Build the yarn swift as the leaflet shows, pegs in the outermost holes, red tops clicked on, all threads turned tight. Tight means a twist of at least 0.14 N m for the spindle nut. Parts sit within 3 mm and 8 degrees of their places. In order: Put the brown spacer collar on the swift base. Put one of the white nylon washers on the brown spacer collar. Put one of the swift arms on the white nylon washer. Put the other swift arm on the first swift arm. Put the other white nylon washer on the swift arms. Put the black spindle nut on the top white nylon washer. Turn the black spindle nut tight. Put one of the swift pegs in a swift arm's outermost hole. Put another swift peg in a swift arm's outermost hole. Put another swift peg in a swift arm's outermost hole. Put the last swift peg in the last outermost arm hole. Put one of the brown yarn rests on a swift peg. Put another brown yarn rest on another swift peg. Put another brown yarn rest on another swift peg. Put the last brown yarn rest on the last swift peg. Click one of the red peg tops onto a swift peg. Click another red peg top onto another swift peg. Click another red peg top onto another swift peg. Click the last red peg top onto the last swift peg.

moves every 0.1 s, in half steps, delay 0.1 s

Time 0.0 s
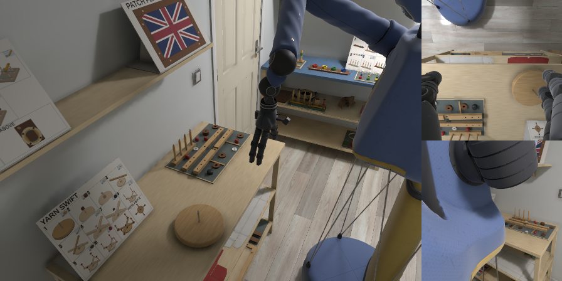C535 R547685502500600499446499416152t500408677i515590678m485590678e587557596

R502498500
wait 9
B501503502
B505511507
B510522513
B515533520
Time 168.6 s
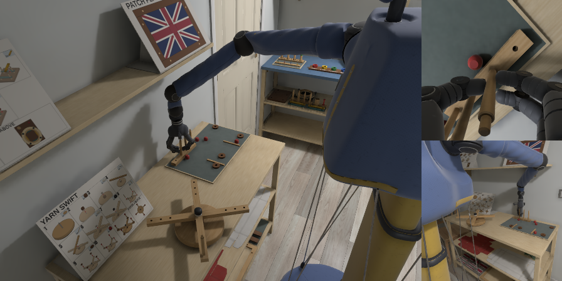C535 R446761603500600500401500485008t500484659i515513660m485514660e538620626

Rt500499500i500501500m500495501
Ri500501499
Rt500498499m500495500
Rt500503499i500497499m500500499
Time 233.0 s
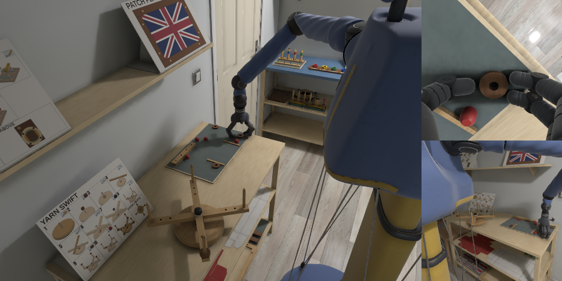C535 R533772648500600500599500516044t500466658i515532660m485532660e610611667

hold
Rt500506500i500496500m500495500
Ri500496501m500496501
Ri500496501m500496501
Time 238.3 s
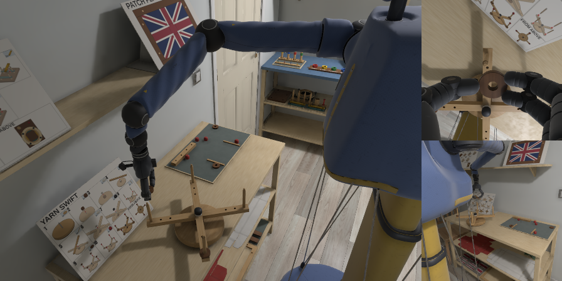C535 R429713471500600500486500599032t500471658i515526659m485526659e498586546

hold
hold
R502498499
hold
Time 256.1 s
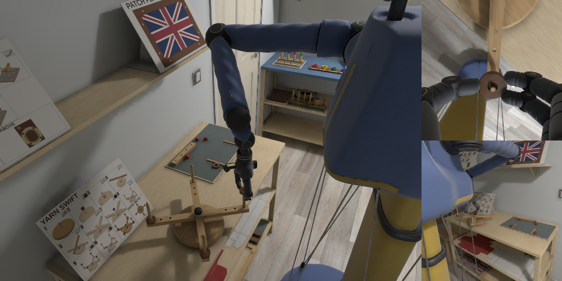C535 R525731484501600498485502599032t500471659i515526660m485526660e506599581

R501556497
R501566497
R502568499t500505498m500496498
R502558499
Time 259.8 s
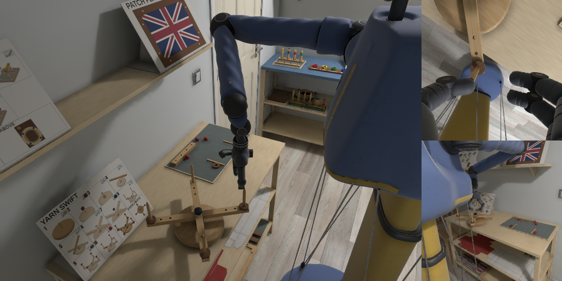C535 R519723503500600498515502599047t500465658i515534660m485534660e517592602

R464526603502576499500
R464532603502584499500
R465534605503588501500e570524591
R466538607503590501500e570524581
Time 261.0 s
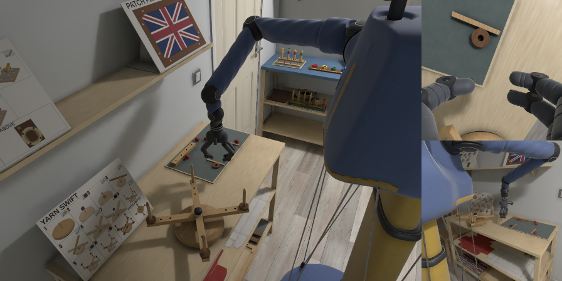C535 R497750569501600499592499461047t500465658i515534660m485534660e554610642

R482556558501542502500
R488544533503526503500
R495532513503514503500
R500514500501506502500
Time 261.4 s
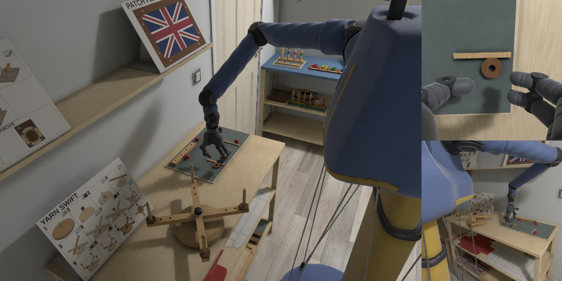C535 R494760578500600500582500442047t500465658i515534660m485534660e557616643

hold
hold
R501498497
R501502497
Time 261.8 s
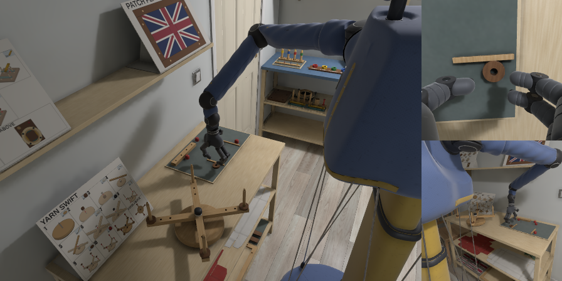C535 R494761578500600500580500441047t500465658i515534660m485534660e558617643

R504518498500510500500
R506534499500518500500
R506540499
R504538498501504502500e493524488
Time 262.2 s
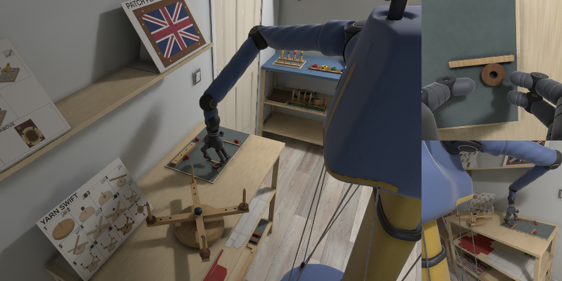C535 R494766578500600499576499435047t500465658i515534660m485534660e558622642

R501528497
R501516497
R504508498
R504504498t500503500i500496500m500496500
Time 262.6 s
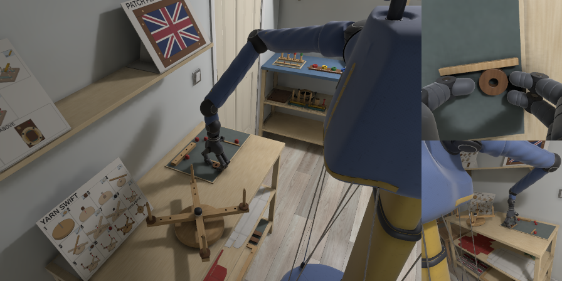C535 R494772578500600500575500434047t500465658i515534660m485534660e557623641

Rt500504500i500495500m500495500
R502504499
Rt500506500i500495500m500496500
Ri500496501m500496501
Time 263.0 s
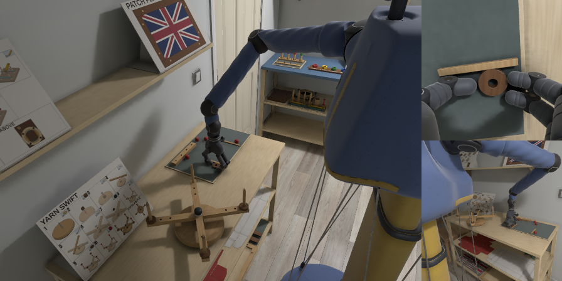C535 R494772578500600500575500434040t500468658i515530659m485530659e557623641

Ri500496501m500496501
Rt500498501i500501501m500496501
Rm500496500
Rm500495500
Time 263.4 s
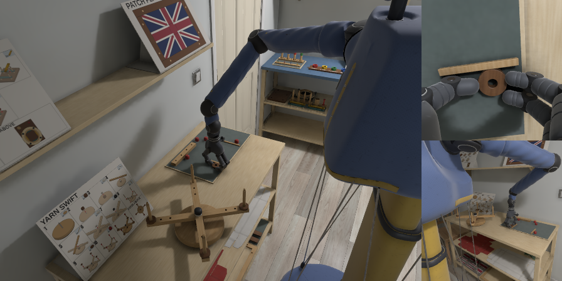C535 R494772578500600500575500434034t500470658i515528660m485525660e557624641

hold
Rm500496501
Rt500501500i500500501m500501500
Rt500503500i500498500m500499500
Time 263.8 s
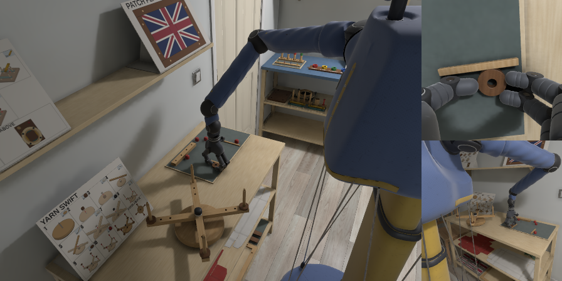C535 R494772578499600500575500434033t500470658i515528659m485522660e557624641

Rt500505499i500497499m500498499
Rt500506498i500496499m500497499
Ri500495499m500496499
Rt500505499
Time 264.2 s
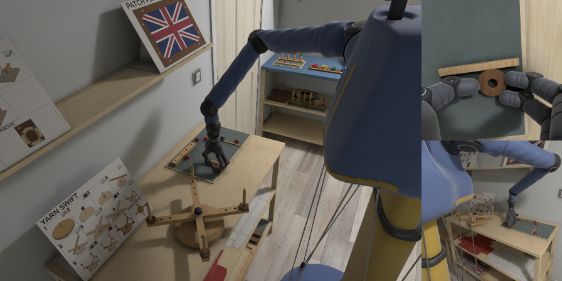C535 R494772578499600500575500434030t500472658i515527659m485522659e557624641

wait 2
R504494498
R504486498
R500470496i500496499m500497499
R497454488502498499500t500504498i500497499m500498499
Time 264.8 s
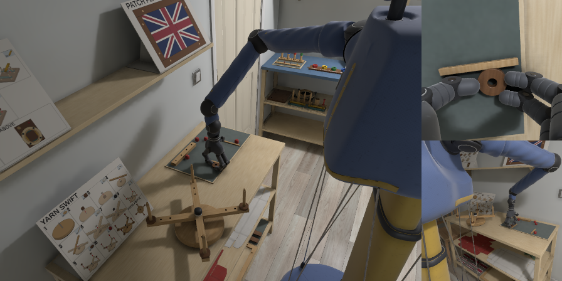C535 R494771578499600500575500434030t500472658i515527660m485522660e558622642

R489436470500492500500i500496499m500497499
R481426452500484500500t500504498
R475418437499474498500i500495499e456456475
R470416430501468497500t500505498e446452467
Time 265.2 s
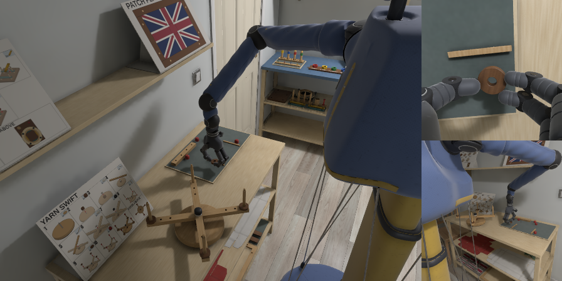C535 R491758571499600500580501440029t500472658i515527660m485521659e553615640

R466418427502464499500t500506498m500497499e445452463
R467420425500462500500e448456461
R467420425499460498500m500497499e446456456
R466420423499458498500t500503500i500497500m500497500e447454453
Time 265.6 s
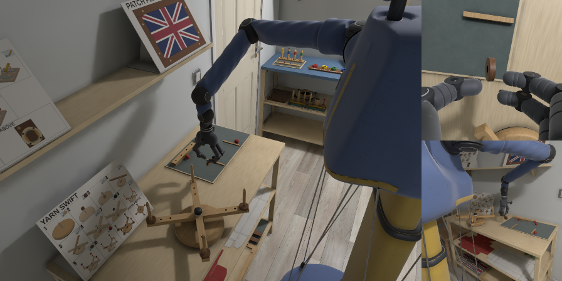C535 R484741557499600500593501464021t500477657i515523659m485518659e542605632

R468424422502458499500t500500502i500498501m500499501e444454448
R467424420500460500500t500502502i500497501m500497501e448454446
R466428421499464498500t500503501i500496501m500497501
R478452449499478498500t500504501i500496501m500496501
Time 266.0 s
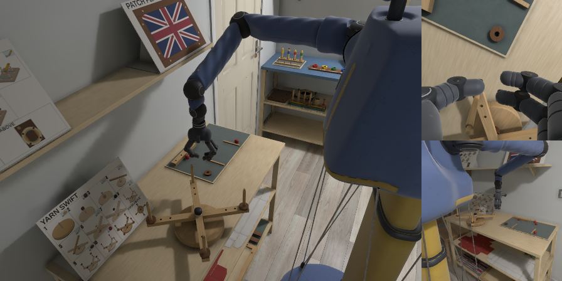C535 R476724539500600500600500495015t500480658i515519660m485515659e531594622

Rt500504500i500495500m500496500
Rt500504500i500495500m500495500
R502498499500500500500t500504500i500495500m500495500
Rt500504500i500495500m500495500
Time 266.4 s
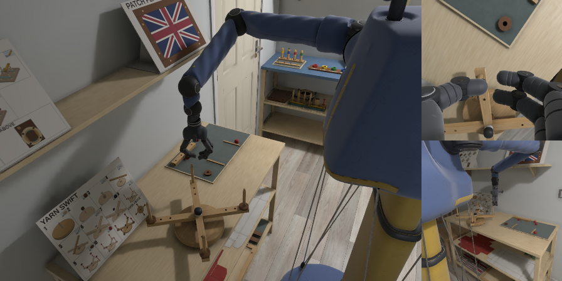C535 R475722537500600500600500499007t500484658i515515660m485511660e529593620

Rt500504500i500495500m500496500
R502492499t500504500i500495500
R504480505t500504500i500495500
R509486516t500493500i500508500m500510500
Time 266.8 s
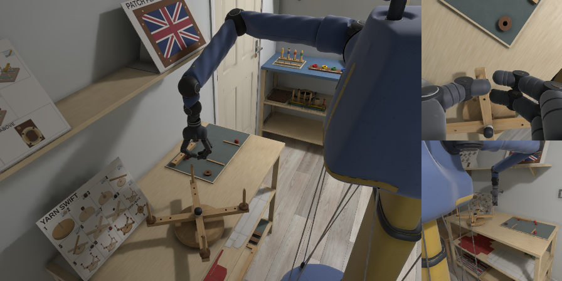C535 R475721537500600500600500499000t500488659i515509660m485507660e529592620

R514522533500498500500t500484500i500518500m500518500
R519558548500496500500t500476501i500521500m500520500
R519572553500496500500i500519500m500519500
R517572549501496502500t500489501i500512500m500513500
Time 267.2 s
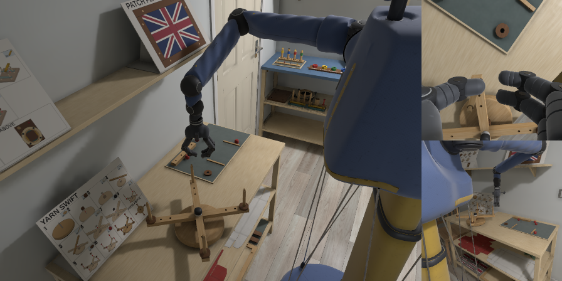C535 R478727545501600500600499501031t500471659i515525660m485523660e534597626

R518570547501494502500e526536524
R519572544501494502500e525536522
R517570543501494502500e524538520
R517572545t500500499e526542519
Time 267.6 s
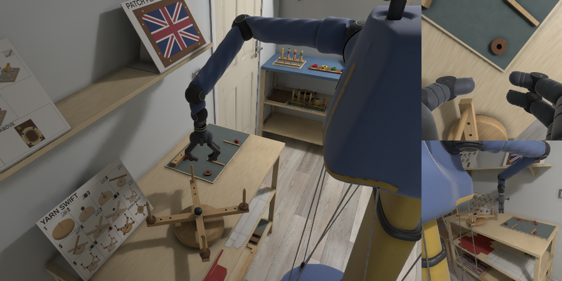C535 R481743555500600500600500505047t500464660i515534660m485533660e539605630

R516570541500496500500e522538516
R515564535500496500500
R509546525
R506528513
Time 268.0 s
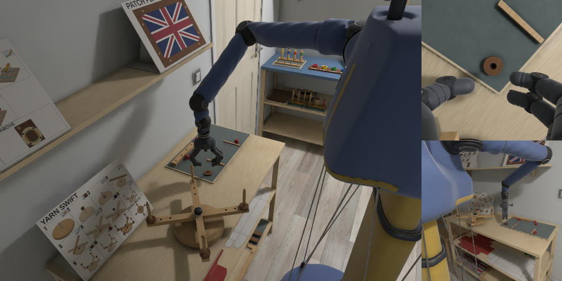C535 R484758564501600500600499508047t500464659i515534660m485534660e542612632

R504510505
hold
hold
hold
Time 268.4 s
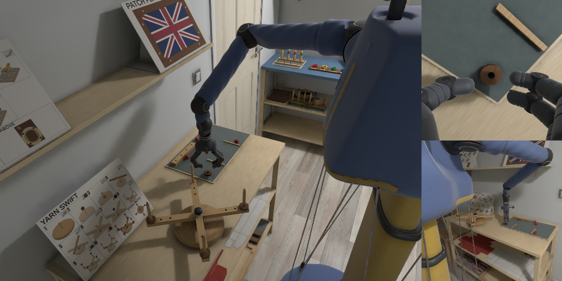C535 R485760565500600500600500508047t500464659i515534660m485534660e543613632

hold
hold
hold
R502496499
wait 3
R499522494
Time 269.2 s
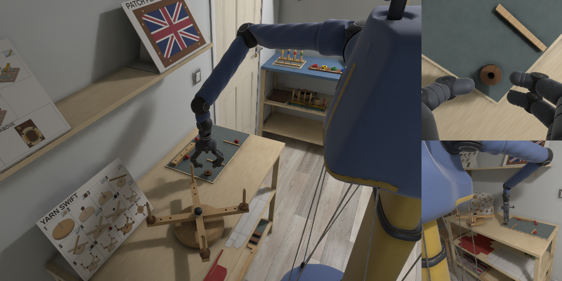C535 R485760565500600500600500508047t500464659i515534660m485534660e543613632

R497546493
R499552492
R498540496
R501528497
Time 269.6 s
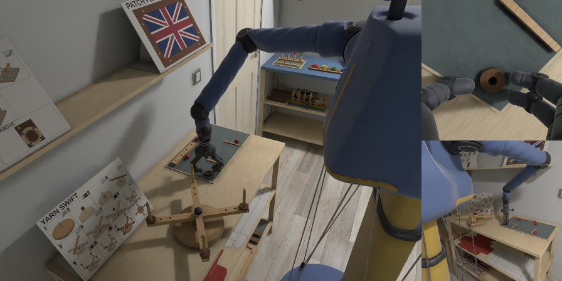C535 R484770564501600500600499508047t500464659i515534660m485534660e542619629

R504518498
R503508497
R501504497t500503500i500495500m500496500
Rt500504500m500495500
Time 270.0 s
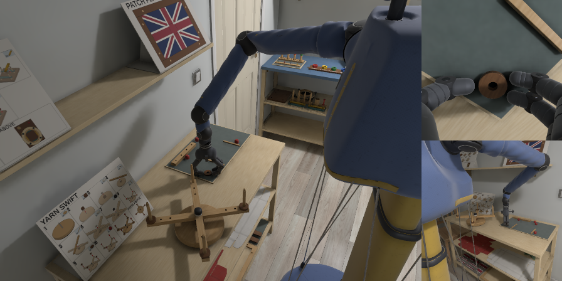C535 R484772564500600500600500508047t500464658i515534660m485533660e542621629

hold
Rt500506500i500495500m500496500
Ri500495501m500496501
Rm500496501
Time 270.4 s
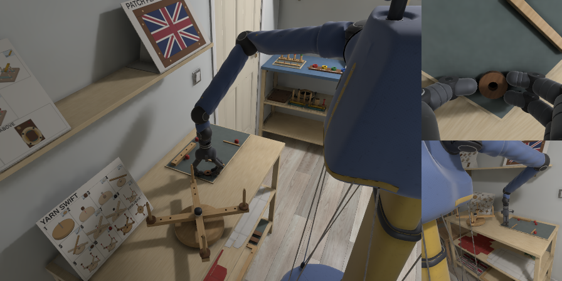C535 R484772564500600500600500508034t500470658i515527660m485527659e542621629

Rt500503501i500496501m500496501
Rt500498500i500500501m500500501
Rt500501499i500499499m500499499
R502504499t500503499i500497499m500498499
Rt500504499i500497499m500497499
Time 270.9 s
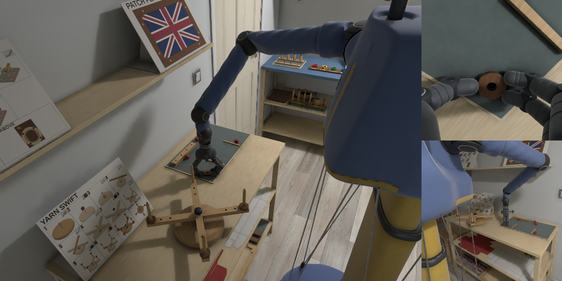C535 R484772564500600500600500508032t500471657i515525659m485526659e542621629

hold
Rt500505499i500496499m500496499
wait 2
R502494499
R502484499
R500468496
R499452492e499470507
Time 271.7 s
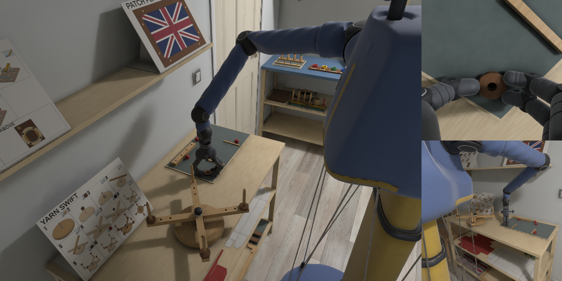C535 R484771564500600500600500508032t500472658i515525660m485526659e542620630

R496432482500498500500e493458503
R492416471
R485404456500498500500
R483404446
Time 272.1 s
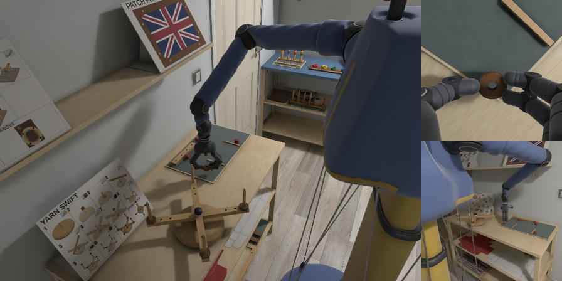C535 R482754559499600500600501509032t500472658i515525660m485526659e540610630

R480402439500496500500
R476406436501496497500e464448468
R475410432501496497500e459446461
R475412428
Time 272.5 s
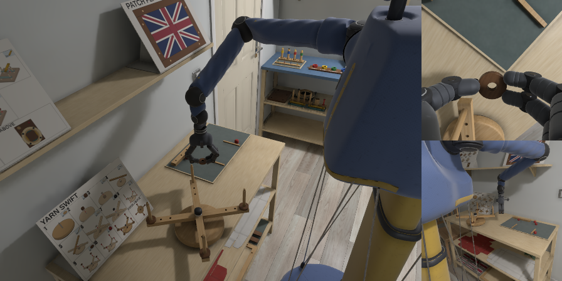C535 R478737548499600500599501511031t500472658i515525660m485526659e533599624

R476414425500496500500
R474414426500496500500
R477428432
R479438437t500504499i500495499m500495499
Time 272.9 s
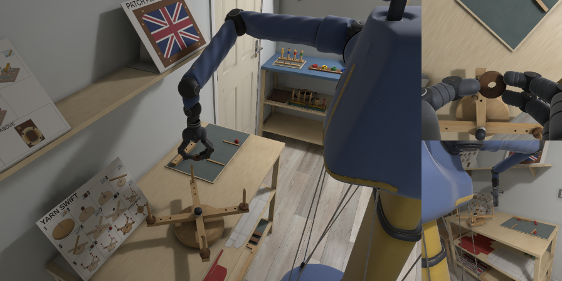C535 R472719533499600500599501513031t500472658i515525660m485526659e526590616

R485462452
R488478468500498500500
R495490483
hold
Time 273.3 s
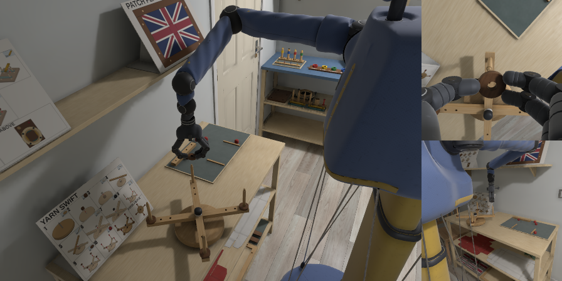C535 R469713525499600500599501514031t500472658i515525660m485525660e522588610

R503498497
hold
hold
hold
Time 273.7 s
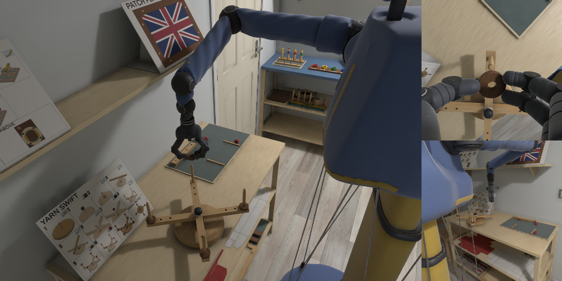C535 R469712525499600500599501514031t500472658i515525660m485525660e522588610

R498514505503500492500e487486480
R495532513504500485500e475480463
R493540509e479496468
R496540502
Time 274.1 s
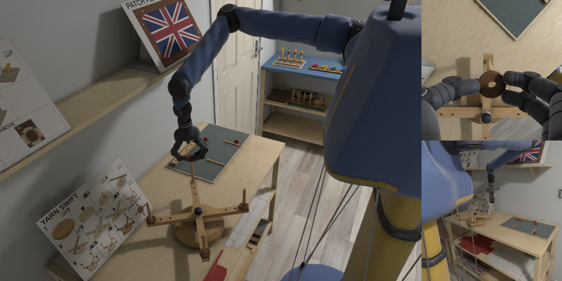C535 R468718527506600502599493514030t500472658i515525660m485525660e518585605

R502532499
R504524500
R504518498
R501516497
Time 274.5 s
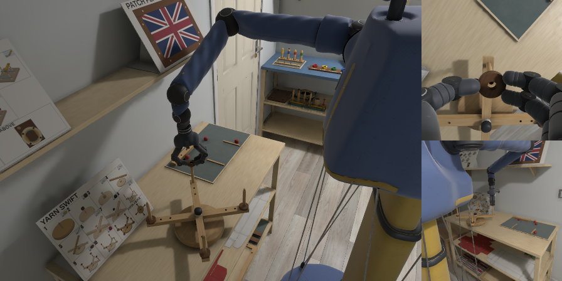C535 R468724527506600502599493514031t500472658i515525660m485525660e518589604

R500512496
R501512497
R501516497
R501522497
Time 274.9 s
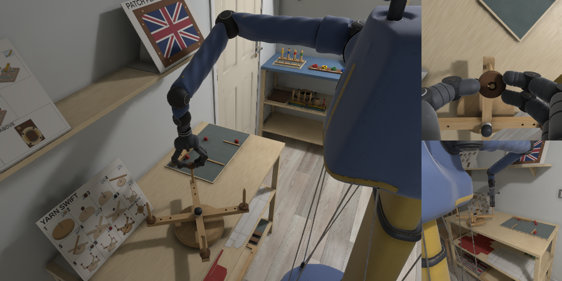C535 R468728527506600502599494514030t500472658i515525660m485525660e518592604

R503538497
R501554497e497550493
R501566497e499562492
R501568497
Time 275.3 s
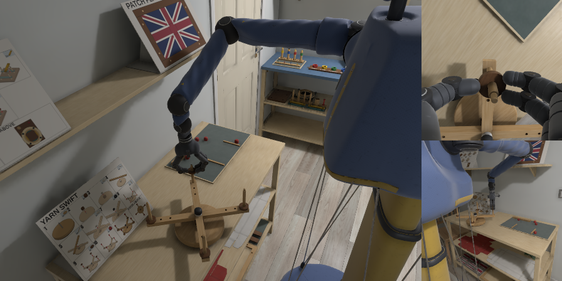C535 R468739527507600502599493514030t500472658i515525660m485525660e517601602

R501558497
R501548497
R504532498
R502518499
